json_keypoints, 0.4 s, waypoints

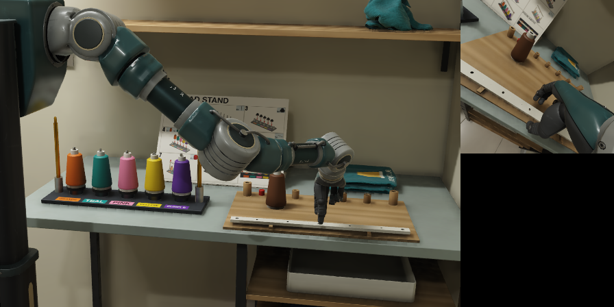R 388 -628 53, 1 1 -100, 100 2 1, 46, tips 15 16 125, 24 78 125, 6 77 125, -10 40 67, -21 39 60. Base. Camera -1100 -611 602, 96 14 -26, 15 -99 2
{"arm": {"points": [386.7, -629.8, 173.1, 354.6, -628.9, 52.9, 420.5, -627.5, 53.4], "thumb": [15.1, 16.5, 124.5], "index": [23.8, 77.6, 125.4], "middle": [6.3, 77.0, 125.3], "ring": [-9.8, 40.1, 66.6], "little": [-21.3, 39.0, 60.0]}, "base": [0.0, 0.0, 0.000]}

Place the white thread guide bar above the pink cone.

{"arm": {"points": [393.9, -627.1, 153.7, 367.3, -625.7, 33.5, 422.1, -625.0, 33.9], "thumb": [15.1, 21.5, 124.5], "index": [23.8, 71.6, 125.5], "middle": [6.3, 71.1, 125.3], "ring": [-9.8, 40.1, 66.7], "little": [-21.0, 39.0, 60.2]}}
